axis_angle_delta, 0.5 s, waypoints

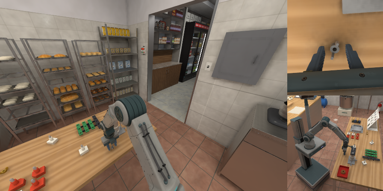R 519 227 22, -1 1 -100, 44 -90 -1, 42. Base. Camera 11 125 697, 85 -24 -47, -27 -96 0

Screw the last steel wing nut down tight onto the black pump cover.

position: 0.0 0.1 -0.5; gripper: 3.0
base: 0.0 0.0 0.0
